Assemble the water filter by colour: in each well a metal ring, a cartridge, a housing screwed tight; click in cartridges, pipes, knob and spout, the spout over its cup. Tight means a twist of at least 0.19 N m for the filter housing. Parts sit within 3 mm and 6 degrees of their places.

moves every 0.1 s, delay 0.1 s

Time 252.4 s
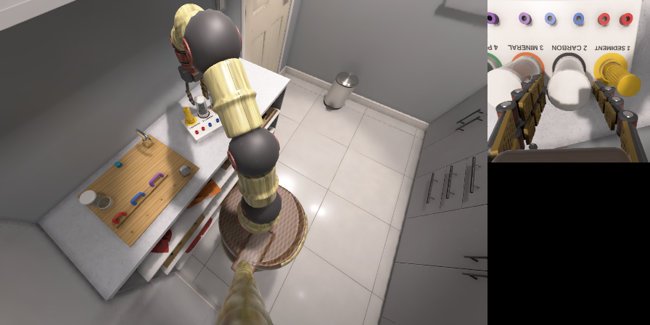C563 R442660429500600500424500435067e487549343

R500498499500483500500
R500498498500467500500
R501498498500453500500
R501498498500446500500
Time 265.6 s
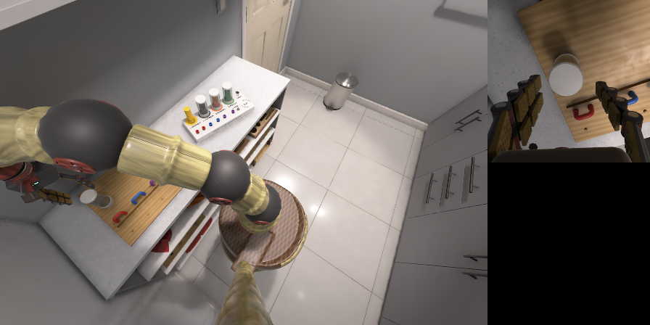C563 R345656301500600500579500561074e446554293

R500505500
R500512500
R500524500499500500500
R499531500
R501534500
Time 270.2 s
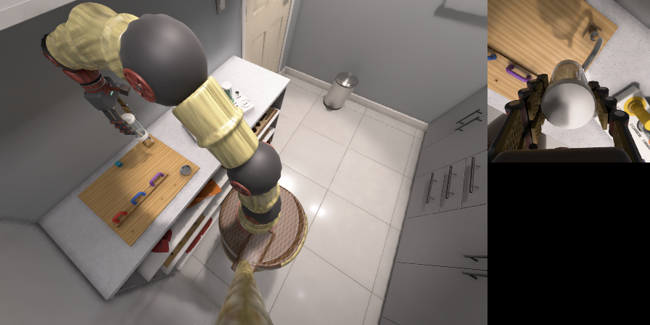C563 R390633366500600500494500600054e477538312

R525501532501488500500
R520501525501490499500
R519502525501489499500
R522503530500485500500
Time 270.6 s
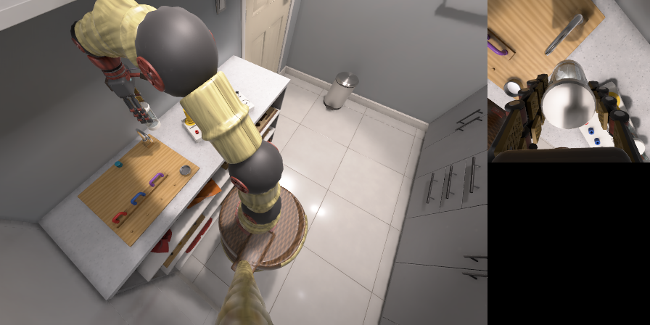C563 R400634380500600500477500597054e479538316

R528504537500482501500
R532505543500481501500
R534506545501481500500
R533506544501481499500
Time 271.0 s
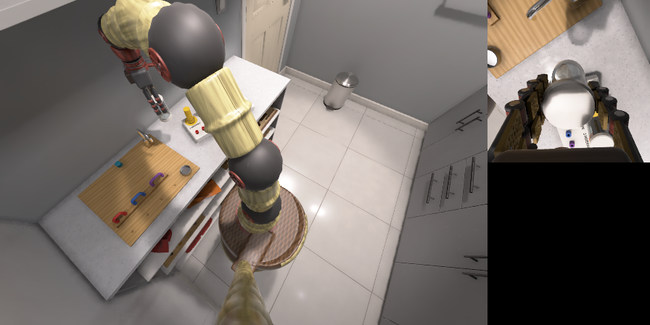C563 R410636395499600500454500589054e482539322

R528506538501482500500
R522505530501484500500
R516504521501489500500
R512504515501494500500
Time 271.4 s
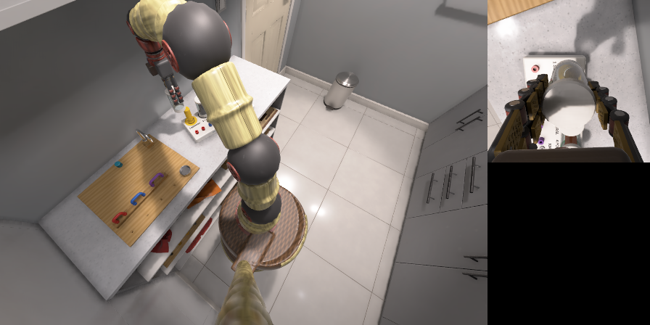C563 R422639411499600500433500574054e483542330

R508506509
R505507505
R502505501
R501501499
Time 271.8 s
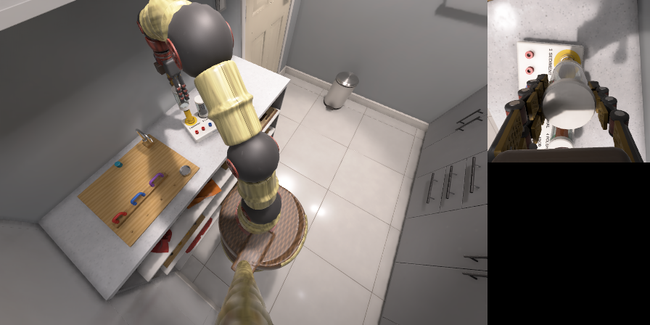C563 R425642416499600500429499571054e484543333

hold
hold
hold
hold
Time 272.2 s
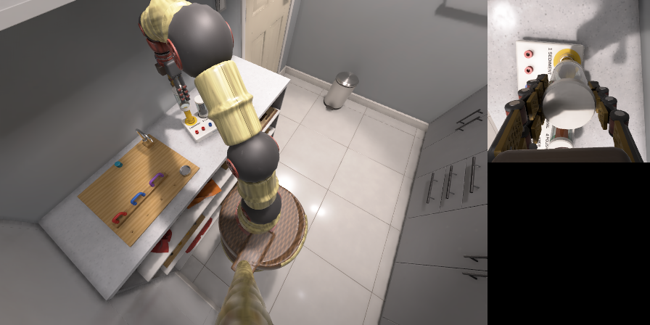C563 R425643417499600500429499571054e484543333

R499497497
hold
hold
R501498498500499500500
hold
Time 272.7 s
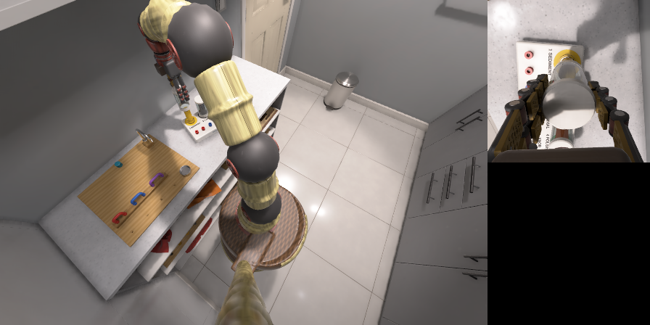C563 R425643416499600500429499571054e484543333

hold
R501504498
R501511497
R501523497
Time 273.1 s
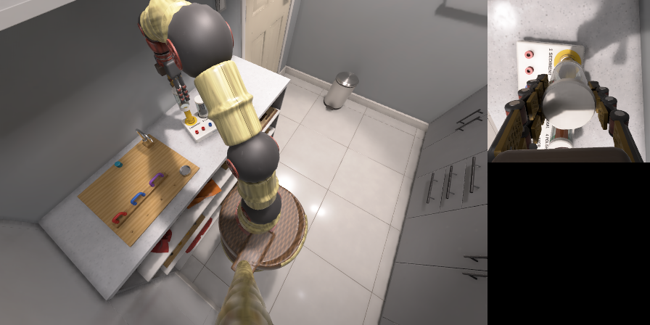C563 R425644416499600500429499570054e484543333

R501531498501500499500
R501537499
R500535499
R501527499
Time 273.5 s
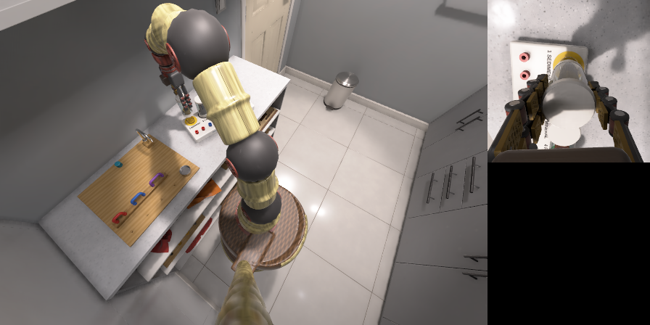C563 R425656416500600501429500570054e482546336

R501518498
R501511498
R501508498
R500504499
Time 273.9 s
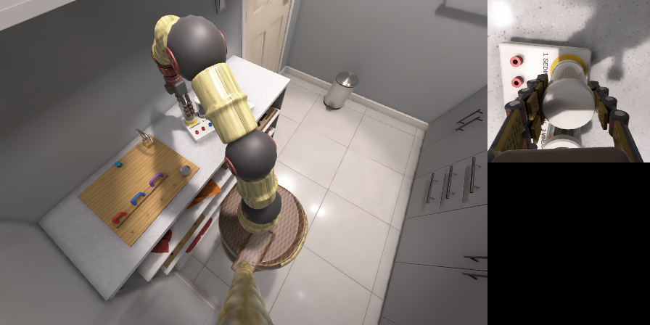C563 R426666416500600501429499570054e480549338

R500504499
hold
hold
R500504499500508500500
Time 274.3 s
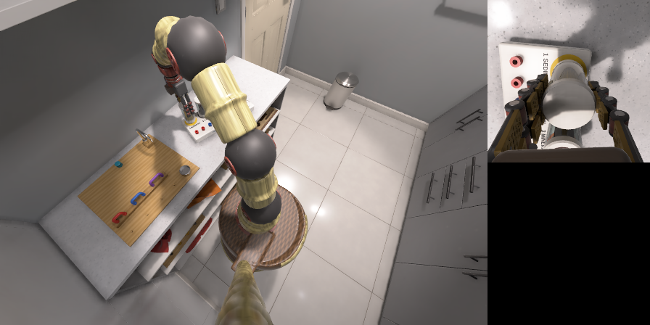C563 R425666416500600501429499570054e479550339

R500504499500518500500
R501504499500535500500
R501501499500548500500
R501501499500556500500
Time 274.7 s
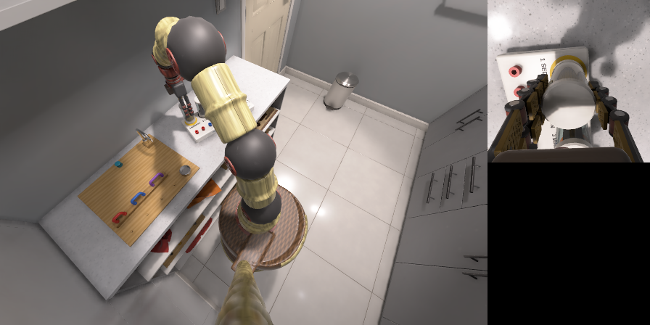C563 R425667416500600501449499586054e479550339

R501501499500557500500
R501501499500558501500
R501501499500558501500
R501501499500558501500
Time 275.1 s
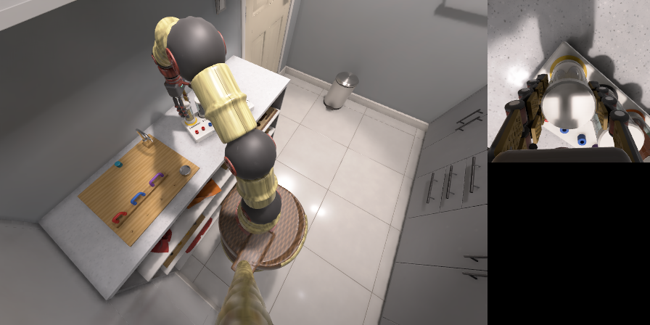C563 R425667416500600501526499597054e479550339

R501501499500557501500
R501501499500557501500
R501501500500557501500
R501501500501558501500
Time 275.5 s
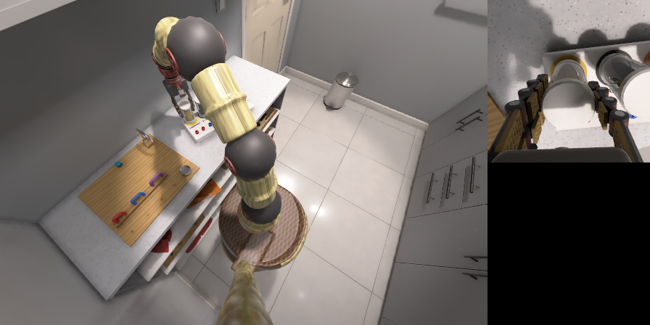C563 R425667416500600500588500547054e479550339

R501500500501558501500
R501500500501558501500
R501500500501558501500
R501500500501557501500
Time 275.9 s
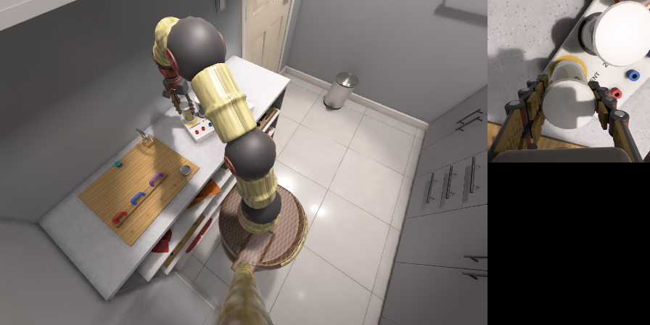C563 R425667416500600500595500467054e479550339

R501500500501557501500
R501500500501558500500
R501500500501558500500
R501500500501558500500
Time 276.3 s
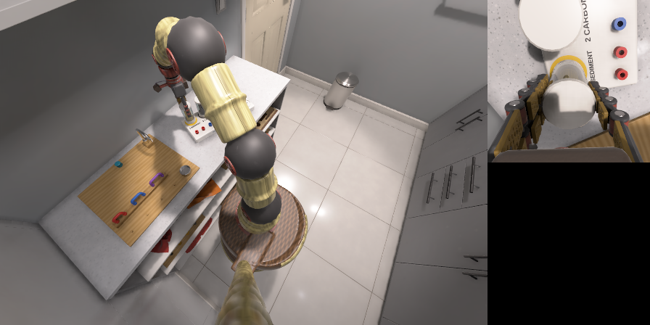C563 R425667416500600500541500409054e479550339

R501500500501557500500
R501500500501557500500
R501499500501554500500
R501499499501535500500
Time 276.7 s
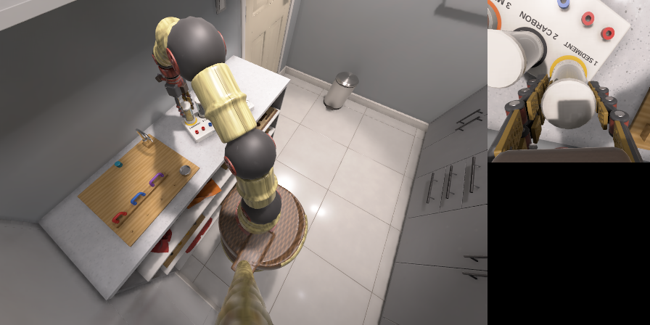C563 R425667416499600500462500408054e479550339

R501499499501514500500
hold
hold
R501499499501500500513
